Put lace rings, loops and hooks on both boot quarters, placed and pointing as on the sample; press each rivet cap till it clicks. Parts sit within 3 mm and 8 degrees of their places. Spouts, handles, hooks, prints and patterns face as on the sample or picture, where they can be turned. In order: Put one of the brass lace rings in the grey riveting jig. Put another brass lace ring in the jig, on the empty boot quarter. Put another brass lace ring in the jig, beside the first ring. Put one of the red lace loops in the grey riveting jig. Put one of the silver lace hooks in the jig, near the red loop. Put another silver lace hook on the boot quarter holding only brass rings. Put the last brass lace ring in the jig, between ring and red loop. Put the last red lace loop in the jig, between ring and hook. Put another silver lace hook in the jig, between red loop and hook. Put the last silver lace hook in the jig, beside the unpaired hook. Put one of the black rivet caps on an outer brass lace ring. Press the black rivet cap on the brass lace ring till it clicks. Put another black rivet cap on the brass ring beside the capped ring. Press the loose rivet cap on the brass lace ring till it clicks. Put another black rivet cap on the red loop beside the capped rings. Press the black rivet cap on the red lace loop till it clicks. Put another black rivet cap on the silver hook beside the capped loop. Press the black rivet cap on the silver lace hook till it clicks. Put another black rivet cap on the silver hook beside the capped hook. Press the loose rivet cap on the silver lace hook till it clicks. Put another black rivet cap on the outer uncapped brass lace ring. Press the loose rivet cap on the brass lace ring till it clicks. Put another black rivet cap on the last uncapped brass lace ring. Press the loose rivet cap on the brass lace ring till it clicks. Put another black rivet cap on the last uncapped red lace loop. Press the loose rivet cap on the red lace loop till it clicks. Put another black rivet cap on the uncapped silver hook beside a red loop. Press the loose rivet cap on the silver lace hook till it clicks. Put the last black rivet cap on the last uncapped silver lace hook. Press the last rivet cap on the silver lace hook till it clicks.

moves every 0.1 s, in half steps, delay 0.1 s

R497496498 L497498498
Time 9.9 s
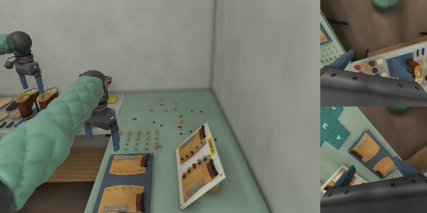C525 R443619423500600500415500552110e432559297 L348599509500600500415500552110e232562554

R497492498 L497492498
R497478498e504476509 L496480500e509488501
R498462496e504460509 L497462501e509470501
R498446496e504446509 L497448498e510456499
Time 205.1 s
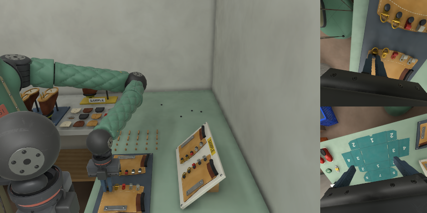C525 R452599313500600500500500600110e338539257 L440671426500600500600500501011e457609550

hold
L498494503
L498486503
L492484502
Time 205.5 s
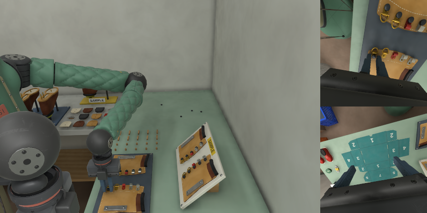C525 R452599313500600500500500600110e338539257 L440671426500600500600500501016e457608550

L481488500
L479496499
L486500500
L492506502
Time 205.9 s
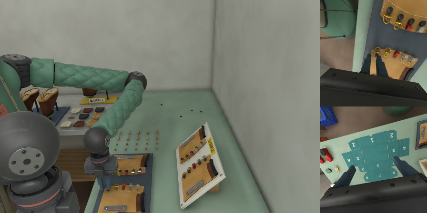C525 R452599313500600500500500600110e338539257 L437669426500600500600500501016e458608550

L496508502
L499512502
L499516502e500504496
L499522502
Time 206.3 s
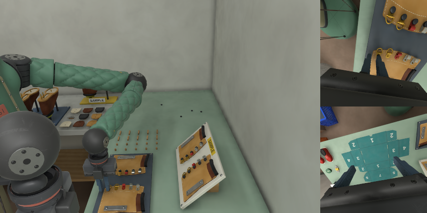C525 R452598313500600500500500600110e338539257 L437671426501600500600499501016e457609550

L499528502
L499530502
hold
hold
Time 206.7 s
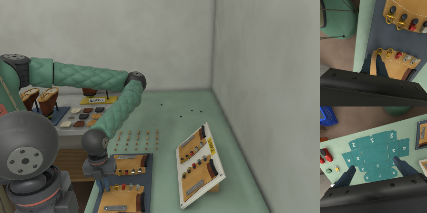C525 R452598313500600500500500600110e339538257 L437671426502600500600498501016e458608549

L499514502
L499498502
L499482502
L500466507
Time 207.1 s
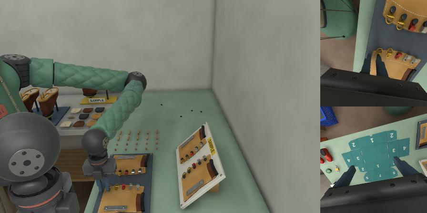C525 R452599313500600500500500600110e339538257 L437671426501600501600499501015e458608549

L507458526
L520460551
L537470576
L549480595
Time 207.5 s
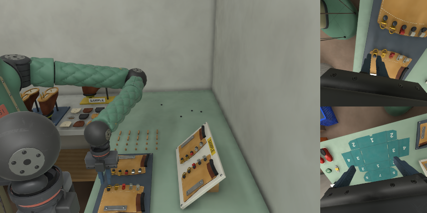C525 R452598313500600500500500600110e338539257 L439664431500600500600500501016e457604555

L557492612e453472605
L560498618
L562498619
L563496625
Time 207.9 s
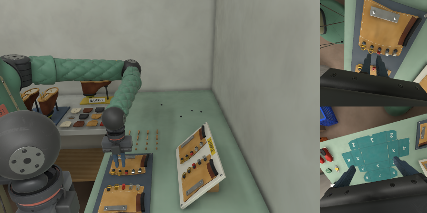C525 R452598313500600500500500600110e338539257 L451662452500600500600500501016e447598578

L561498621
L562498622e435478580
L563498621e438474572
L562498619
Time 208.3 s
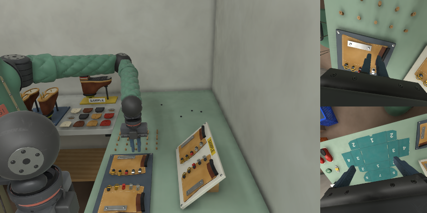C525 R452598313500600500500500600110e338539257 L465662478500600500600500501016e432593599

L561498624
L563498625
L564498623
L562498622e457484534
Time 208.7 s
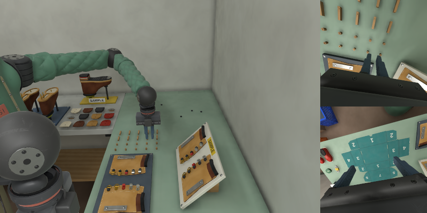C525 R452598313500600500500500600110e338539257 L478662503500600500600500501016e418590613

L562498622
L562496622501502498500
L563498625
L561498621e480492513
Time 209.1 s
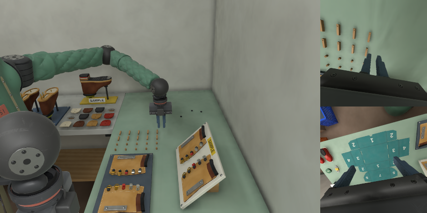C525 R452599313500600500500500600110e338540257 L492662528500600500600500500016e408587621

L561498624
L562498622
L558500615
L555504608e508502495
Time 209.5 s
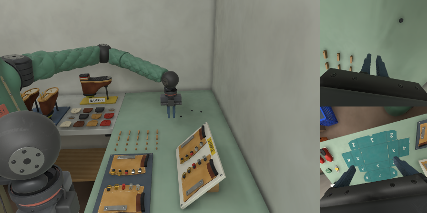C525 R452598313500600500500500600110e338539257 L506662553500600500600500500016e403586624

L549510595e511500493
L539516577
L527526555
L516528534
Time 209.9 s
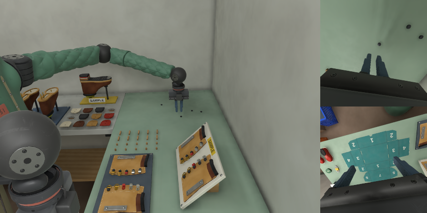C525 R452598313500600500500500600110e338539257 L516664573500600500600500500016e402586625

L508526517
L501516506
L497510501
L497504501
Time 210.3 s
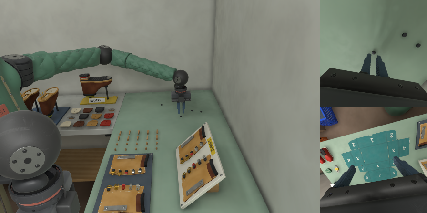C525 R452598313500600500500500600110e338539257 L519670578500600500600500500016e403588624

hold
hold
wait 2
L498498499
L499498497
